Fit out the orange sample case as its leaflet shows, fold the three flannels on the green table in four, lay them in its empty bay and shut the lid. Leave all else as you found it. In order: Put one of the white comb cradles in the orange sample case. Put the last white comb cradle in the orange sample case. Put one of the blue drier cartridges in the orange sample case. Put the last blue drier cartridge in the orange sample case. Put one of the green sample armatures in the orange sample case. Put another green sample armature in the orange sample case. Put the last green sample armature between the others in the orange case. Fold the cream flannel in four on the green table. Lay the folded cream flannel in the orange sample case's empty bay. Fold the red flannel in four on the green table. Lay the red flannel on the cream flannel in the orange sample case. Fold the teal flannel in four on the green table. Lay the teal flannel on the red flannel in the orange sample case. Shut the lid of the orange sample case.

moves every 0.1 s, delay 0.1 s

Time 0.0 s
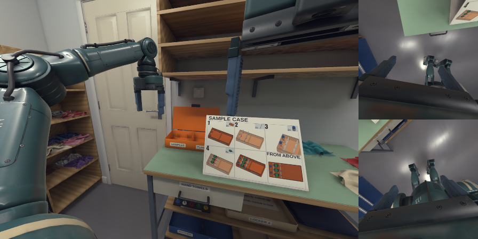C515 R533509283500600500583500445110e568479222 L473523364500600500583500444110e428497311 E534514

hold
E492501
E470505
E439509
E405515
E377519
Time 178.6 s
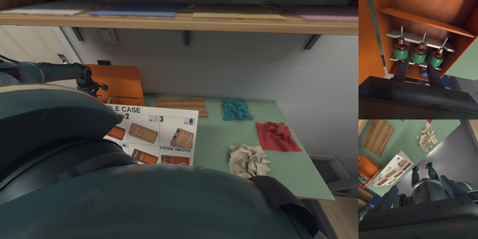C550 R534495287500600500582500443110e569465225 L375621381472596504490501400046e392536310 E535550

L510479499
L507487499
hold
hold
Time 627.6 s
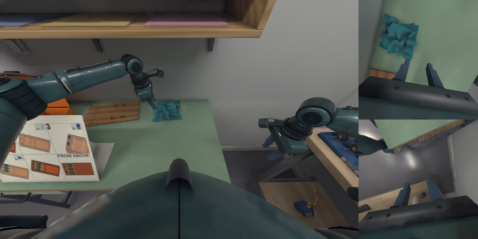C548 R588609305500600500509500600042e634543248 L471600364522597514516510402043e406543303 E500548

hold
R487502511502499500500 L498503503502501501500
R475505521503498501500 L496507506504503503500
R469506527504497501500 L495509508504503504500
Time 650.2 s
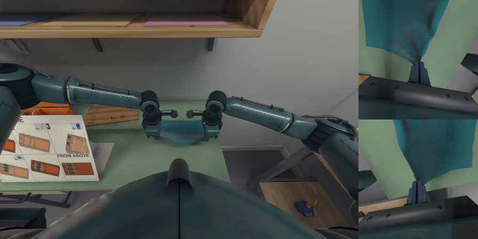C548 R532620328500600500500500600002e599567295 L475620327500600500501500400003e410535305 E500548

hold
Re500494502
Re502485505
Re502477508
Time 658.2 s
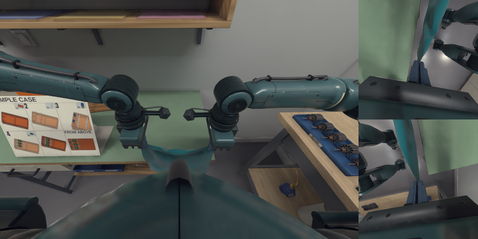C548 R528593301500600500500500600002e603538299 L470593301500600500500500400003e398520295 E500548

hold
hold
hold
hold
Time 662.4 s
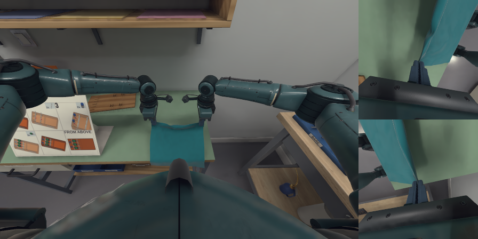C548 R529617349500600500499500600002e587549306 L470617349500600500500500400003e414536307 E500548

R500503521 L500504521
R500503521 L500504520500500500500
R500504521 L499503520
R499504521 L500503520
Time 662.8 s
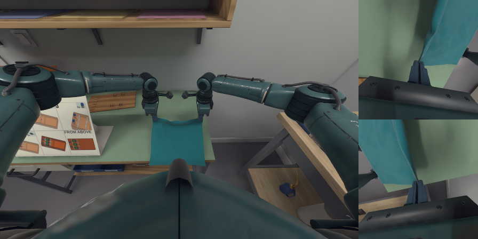C548 R528618358500600500499500600002e582550308 L469619358500600500500500400003e419540309 E500548

R500504521 L500504520
R500503520 L500504519
R500502513 L500503512500500500500
hold
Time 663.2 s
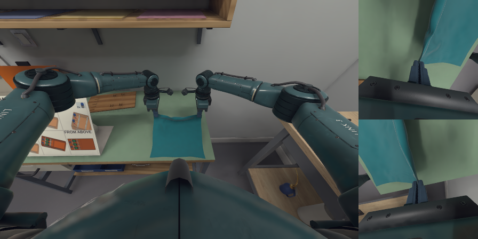C548 R528620366500600500499500600002e575551310 L469620366500600500500500400003e425543310 E500548

hold
hold
hold
hold
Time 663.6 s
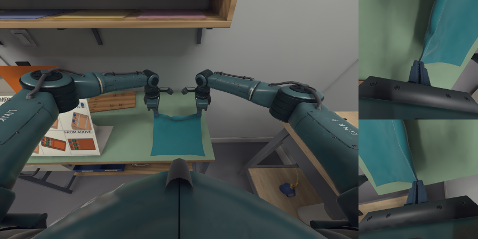C548 R528620367500600500499500600002e575552310 L469620366500600500500500400003e425543310 E500548

L499499501
hold
hold
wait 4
R501500494 L500501494
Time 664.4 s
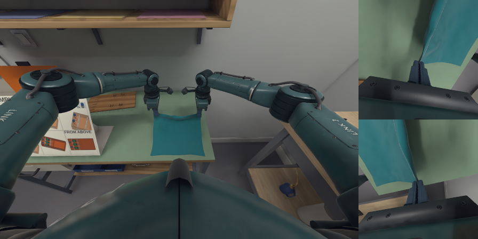C548 R528620367500600500500500600002e575552310 L469620366500600500501500400003e425543310 E500548

R502501488 L499502488
R504502484 L498502485e488495497
R503502484 L499501485e489494497
R502502486e513497496 L500501486e492495496
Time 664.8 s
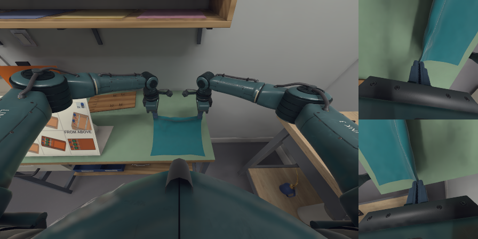C548 R529621361500600500500500600002e581552308 L469621361500600500501500400003e420541309 E500548

R501502487 L500501487
R500500488 L500500489
R500501488 L500501488
R501501488 L500501488
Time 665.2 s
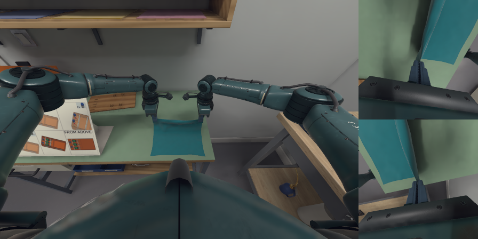C548 R530621356500600500500500600002e585551307 L469621356500600500501500400003e417540308 E500548

R500501487 L500501488
R500502486 L500502487
R500504485 L500504486
R501505486 L500505485
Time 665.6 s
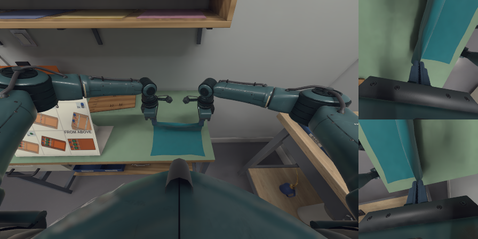C548 R530622351500600500500500600002e587551306 L469622351500600500501500400003e415539307 E500548

R501505485 L500506485
R500505485 L500505485
R500505485 L500505486e495496498
R500507486 L500507487501500500500e496497498
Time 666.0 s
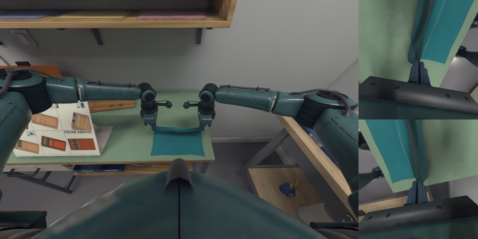C548 R530624344500600500500500600002e591553304 L469624344500600499501499400003e412539306 E500548

R500510487 L500510488
R500511488 L500511488
R500512489 L500512488
R501511489 L500511489
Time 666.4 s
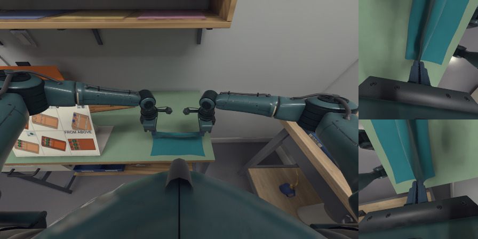C548 R530628339500600500499500600002e592554303 L469628339500600500501500400003e411540305 E500548

R500511488 L500511489
R500512490 L500512490
R500514491 L500514491
R500514492 L500514492
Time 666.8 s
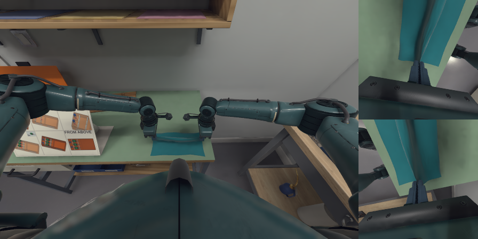C548 R530634335500600500499500600002e594558302 L469634334500600500501500400003e410543305 E500548

R500514492e500504499 L500514492
R500512495 L500513494
R500511497 L500511497
R500510499 L500509500
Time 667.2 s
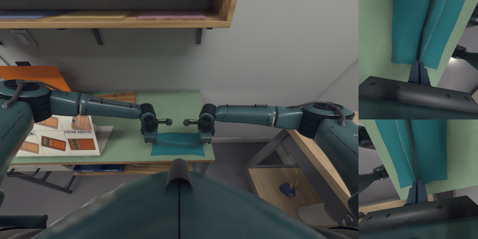C548 R530638332500600500499500600002e594559301 L469638332500600500501500400003e410545305 E500548

R500509499 L500510499
R500506499
hold
hold
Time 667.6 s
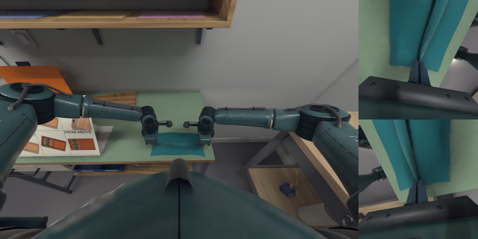C548 R530641332500600500499500600002e593561301 L469641332500600500501500400003e411547305 E500548

R500501500
L500502500
R500502502 L500503500
R500504503 L500504500
R500506503 L499506500
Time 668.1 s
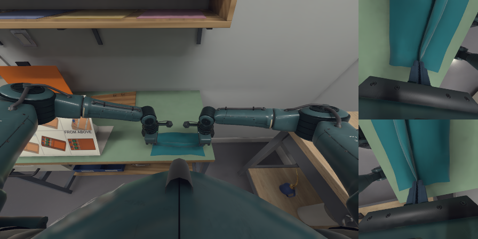C548 R530642333500600500499500600002e592561301 L469642332501600500501500400003e411548305 E500548

R500506502 L499507500
R500504501
hold
L500501500
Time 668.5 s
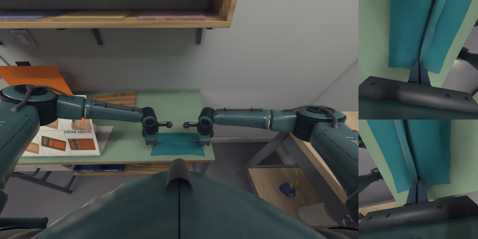C548 R530644333500600500499500600002e592562301 L469643332500600500501500400003e411549305 E500548

hold
R500500500500500500510 L500501499500500501510
R500500499500500500508 L500501498500500500508
R500501497500500500515 L500501496500500500512
R500501495 L500501495
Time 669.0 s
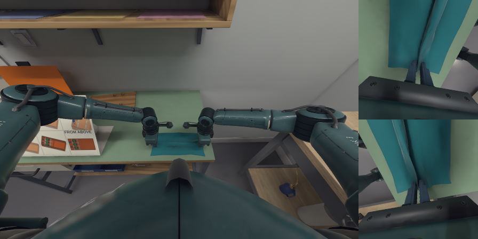C548 R530644333500600500499500600012e592562301 L469643332500600500501500400011e411549305 E500548

R500501494500500500514 L500501494500500500516
R500500494 L500501495e499496500
R500500494500500500522 L500500495500500500509
R500501495 L500500495
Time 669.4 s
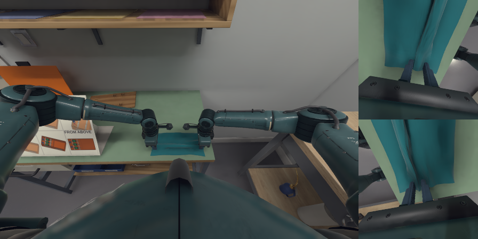C548 R530644331500600500499500600021e593562301 L469644330500600500501500400026e411548305 E500548

R500501495500500500513 L500500495500500500508
R500500495 L499500495
R500500495 L500500495
L500501497
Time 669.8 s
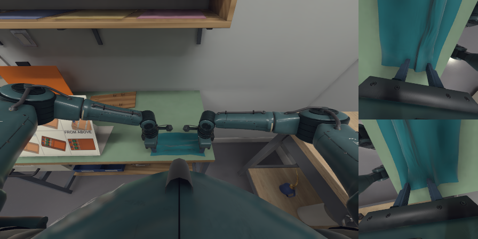C548 R530644328500600500499500600043e594562300 L469643327500600500501500400043e410548305 E500548

hold
hold
R501494500 L500494500
R501486500 L500487500
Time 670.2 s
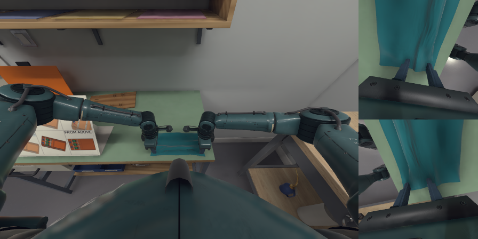C548 R530643328500600500499500600043e594562300 L469643327500600500501500400043e410548304 E500548

R500482501 L500482501
R499483500500501500500 L501483501500501500500
R497486497500507501500 L502487506500507500500
R496490494500513501500 L504491510499513499500
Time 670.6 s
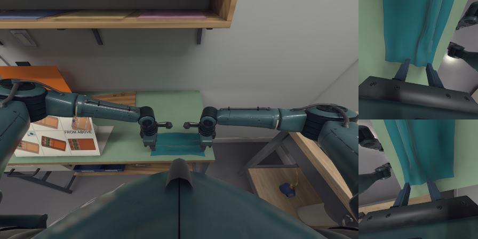C548 R529636328500600501503499600043e596559300 L469636328500600500497500400043e409544304 E500548

R495493493500516501500 L505493512499516498500
R495494493500517501503e501498500 L505493513499517498500
R495493493500517501500 L505492513499517498500
R495493492500517502500 L505492513499517498500
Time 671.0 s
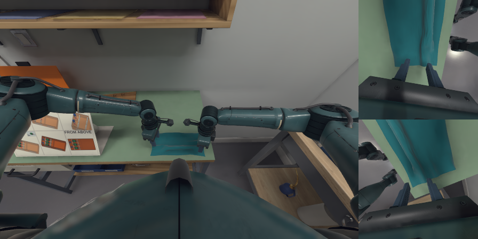C548 R527633325498600501527500596046e596559300 L471633333503600498473499404043e410543305 E500548

R494493492501517502500 L504493512499517498500
R494493492501517501500 L504493512499517498500
R494493493500517501500 L504493512500517498500e506498503
R494494494500516501500 L505494512500516498500e508497504
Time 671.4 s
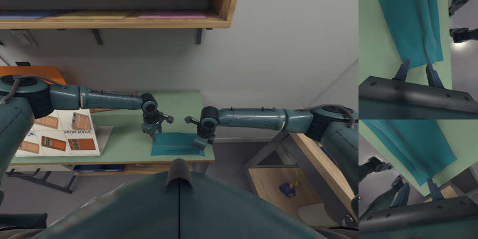C548 R525630321496600503550499587046e597560299 L473630338505600497451500413043e412543306 E500548

R492496495500516501500 L508496510499516499500
R489499497500516501500 L511499508498516499500
R487501498500516500500 L512501507498516499500
R487501499500516500500 L512502506499516499500
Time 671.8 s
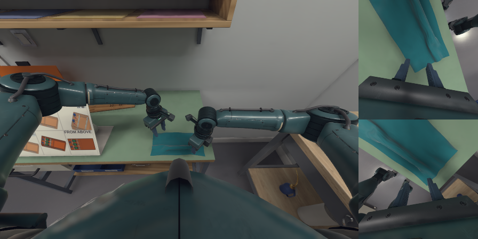C548 R521629320496600504569500573046e594561300 L477629342506600493432499427043e417543308 E500548

R487501499501516500500 L512501506499516499500
R487501499501516500500 L512501506499516499500
R487501498500515500500e488502505 L512501507499516499500
R487501499500516501500 L512501507498516499500
